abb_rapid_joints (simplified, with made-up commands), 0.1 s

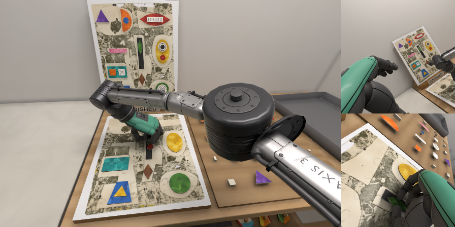R joints 101 -9 -107 46 82 -109 144, 569 -10 17, 0 0 -100, -4 -100 0, 5, tips 17 32 106, 18 60 108, 7 43 68, -10 41 61, -22 40 55. L joints 121 129 -80 130 137 -51 -24, 355 362 304, 49 -45 -75, -72 26 -64, 96, tips 15 12 123, 21 -106 124, 4 -106 125, -13 -107 122, -28 -104 102. Torso joints 207. Base. Head -9 26. Camera 166 -14 422, 80 -14 -58, -15 -99 3
T_ROB_R: MoveAbsJ [100.9,-8.8,-106.5,46.0,81.6,-109.4,143.9], v10, fine, tool0;
T_ROB_R: g_MoveTo 4.7;
T_ROB_R: Set_thumb [17.3,31.8,106.0];
T_ROB_R: Set_index [18.1,59.5,107.9];
T_ROB_R: Set_middle [6.7,43.4,68.5];
T_ROB_R: Set_ring [-10.0,40.7,61.1];
T_ROB_R: Set_little [-21.5,40.3,55.4];
T_ROB_L: MoveAbsJ [121.3,129.3,-80.1,129.8,137.0,-51.0,-23.7], v10, fine, tool0;
T_ROB_L: g_MoveTo 96.0;
T_ROB_L: Set_thumb [15.1,12.0,123.1];
T_ROB_L: Set_index [21.1,-105.7,124.2];
T_ROB_L: Set_middle [4.0,-106.2,125.3];
T_ROB_L: Set_ring [-12.5,-106.9,121.5];
T_ROB_L: Set_little [-28.1,-104.4,102.2];
Set_torso [207.4];
Set_base [0.0,0.0,0.0];
Set_head [-8.9,26.0];

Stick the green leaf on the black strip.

T_ROB_R: MoveAbsJ [100.9,-8.7,-106.6,46.2,81.6,-109.2,144.0], v10, fine, tool0;
T_ROB_R: g_MoveTo 2.7;
T_ROB_R: Set_thumb [17.3,32.7,105.2];
T_ROB_R: Set_index [18.1,58.5,107.8];
T_ROB_R: Set_middle [6.6,43.4,68.4];
T_ROB_R: Set_ring [-10.1,40.9,61.6];
T_ROB_R: Set_little [-21.1,40.1,55.7];
T_ROB_L: MoveAbsJ [121.2,129.3,-80.1,129.8,136.9,-50.9,-23.7], v10, fine, tool0;
Set_base [0.1,0.1,0.0];
